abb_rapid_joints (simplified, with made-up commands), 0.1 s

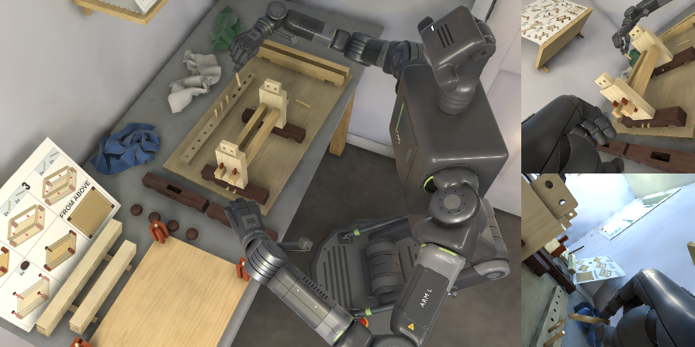R joints 18 53 10 77 117 -71 -86, 505 -433 168, 56 38 -74, 33 72 62, 0, tips 16 37 124, 17 55 126, 6 45 63, -10 43 56, -22 42 51. L joints 63 58 -60 106 112 -45 -50, 472 130 191, 23 -38 -90, -18 89 -42, 26, tips 15 -27 125, 21 -68 126, 4 -67 125, -12 -68 121, -27 -70 109. Torso joints 291. Base. Camera 412 679 1223, 2 -55 -83, -100 2 -3
T_ROB_R: MoveAbsJ [18.3,52.6,10.5,76.6,117.2,-71.0,-85.5], v10, fine, tool0;
T_ROB_R: g_MoveTo 0.0;
T_ROB_R: Set_thumb [15.8,37.3,124.1];
T_ROB_R: Set_index [16.8,55.3,126.0];
T_ROB_R: Set_middle [6.5,44.8,63.1];
T_ROB_R: Set_ring [-10.3,43.0,55.6];
T_ROB_R: Set_little [-22.1,41.7,50.9];
T_ROB_L: MoveAbsJ [62.7,58.1,-59.7,106.3,112.4,-44.8,-49.7], v10, fine, tool0;
T_ROB_L: g_MoveTo 25.9;
T_ROB_L: Set_thumb [14.9,-26.6,124.5];
T_ROB_L: Set_index [21.4,-67.5,125.6];
T_ROB_L: Set_middle [3.9,-67.3,125.3];
T_ROB_L: Set_ring [-12.2,-67.6,121.4];
T_ROB_L: Set_little [-27.1,-69.7,109.4];
Set_torso [290.7];
Set_base [0.0,0.0,0.0];

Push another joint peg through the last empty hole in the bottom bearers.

T_ROB_R: MoveAbsJ [2.9,52.9,21.5,85.8,118.9,-62.0,-71.6], v800, fine, tool0;
T_ROB_R: Set_thumb [17.7,46.2,121.2];
T_ROB_R: Set_index [18.0,45.5,122.7];
T_ROB_R: Set_ring [-10.7,42.5,56.1];
T_ROB_R: Set_little [-21.5,41.9,51.6];
T_ROB_L: MoveAbsJ [62.7,58.1,-59.7,106.3,112.3,-44.8,-49.7], v10, fine, tool0;
T_ROB_L: Set_thumb [14.8,-26.7,124.5];
T_ROB_L: Set_ring [-12.2,-67.1,121.4];
T_ROB_L: Set_little [-28.0,-69.2,109.5];
Set_base [0.0,-0.1,0.0];
